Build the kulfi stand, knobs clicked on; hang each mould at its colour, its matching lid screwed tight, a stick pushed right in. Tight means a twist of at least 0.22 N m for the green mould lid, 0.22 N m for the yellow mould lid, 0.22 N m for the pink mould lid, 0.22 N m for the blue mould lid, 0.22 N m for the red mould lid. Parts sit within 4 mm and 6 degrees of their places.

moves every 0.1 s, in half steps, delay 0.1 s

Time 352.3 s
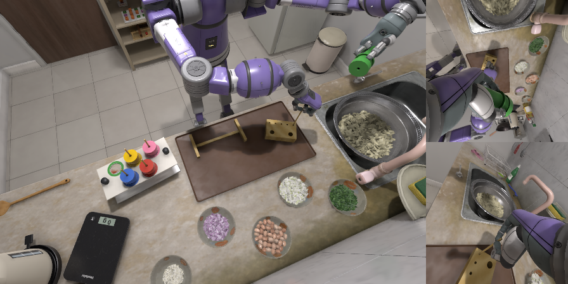C564 R585679370498600496599501485000t518537606i519553608m506544568r490540560e487630370 L604614368430506429509402484032t515478624i523431625m506431625r490457556e618626457

R497454501502504501500t501506497m500500497r500501497
R490446497509510501500
R482446495516516500500m500500497
R472452489524524498500t501506497i501494497m500501498r500501499e473478487
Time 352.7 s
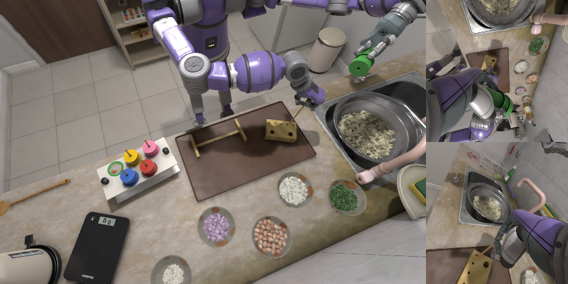C564 R583668370498600500598502480000t518537606i519552608m506544565r490541557e486625369 L604614368430506429509402484032t515478624i523431625m506431625r490457556e618626457

R463458484532532497500
R458462481536538498500
R455468481538540499500 Lt502460484i498522492m499519492
R454468480538538499500
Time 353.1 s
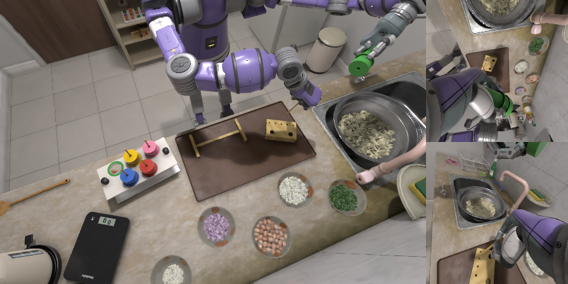C564 R575660368503597524590508457000t518537606i519552608m506545563r490542556e478622366 L604614368430506429509402484032t515478624i523431625m506431625r490457556e618626457

R452466479539538500500
R454466480539538500500
R452466479538540499500
R451466481537538500500 Lt506461484m500521491
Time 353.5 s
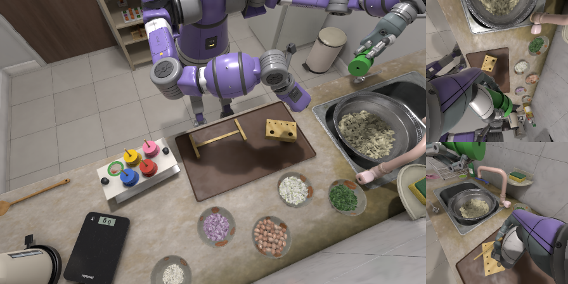C564 R566652364515586548574522437000t518537606i519552608m506545563r490542556e468623363 L604614368430506429509402484031t512477624i524431625m505430625r490457556e618626457

R448466482539538500500e445496491 L497500501
R448466482539538500500 L493500500498502499500
R448466482539538500500 L483500502495504497500
R448464482541538501500 L468500503492506493500
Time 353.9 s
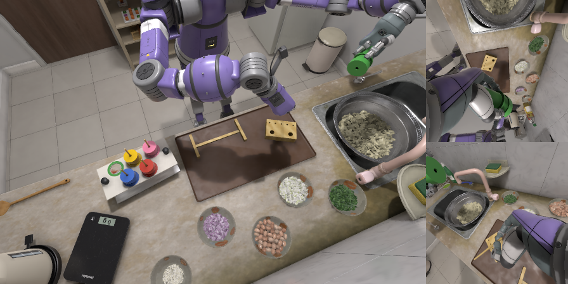C564 R555644361532570564555542427000t518537606i519552608m506545563r490542556e456623361 L603614368430505429508401485032t512477624i524431625m506430625r490457556e618626457

R445466483540538502500 L456500505489508491500t507460484i496522492m500521492
R445464483538536501500 L446498506485512489500
R444464484540536502500 L436500507483514486500
R444462484541536501500 L432500507481514485500
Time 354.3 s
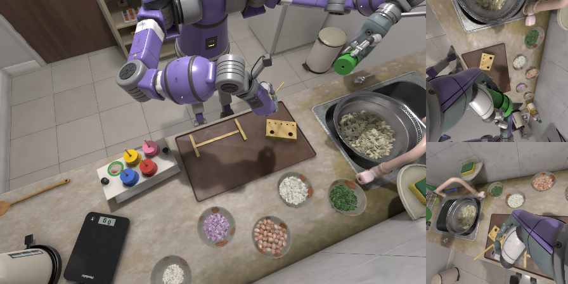C564 R544635357551550570534564431000t518537606i519552608m506545563r490542556e444623361 L593614369425504434500400494032t513477624i523431625m506430625r490457556e618627460

R444464484540536502500e447492509 L432500507481514485500
R443462483542536503500e446488510 L432500507481514485500t507460484
R442460485542536503500 L432500507483514486500
R442460485542534503500 L433500505483514486500
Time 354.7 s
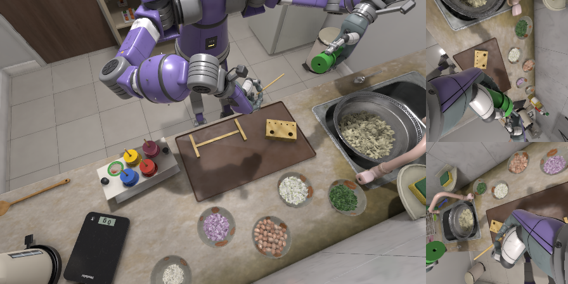C564 R533626354570529565515583447000t518537606i519552608m506545563r490542556e432622363 L577614371419505441488401508032t514477624i523431625m506430625r490457556e619629463

R443458486542532503500 L433500505482514487500e499500497
R448464486537528503500 L438500504484514488500
R456468489530524504500 L445500503485512489500
R468478491523518504500 L454500496491508492500
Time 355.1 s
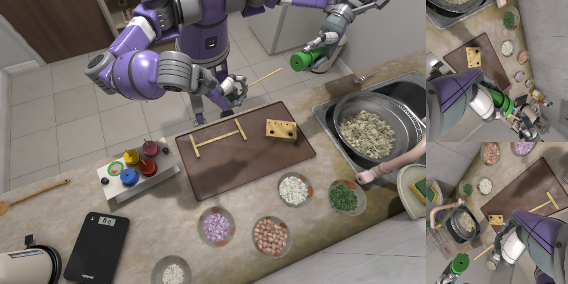C564 R521617350583513554503596471000t518537606i519552608m506545563r490542556e422620366 L563614372414506449480405522032t514477624i523431625m506430625r490457556e618629462

R482486495515512502500 L465500493496504495500
R492494498 L482498495
L494500499498500499500
L500500500
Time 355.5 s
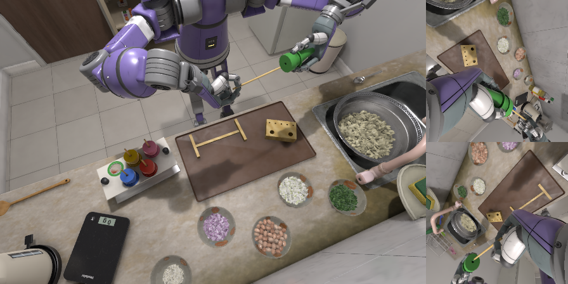C564 R518614349587510548500598480000t518537606i519552608m506545563r490542556e419619367 L557614371413507451478406526032t514477624i523431625m506430625r490457556e618630457

hold
hold
hold
R500500500501500498500 L497498498503502499500
L496498495505504496500
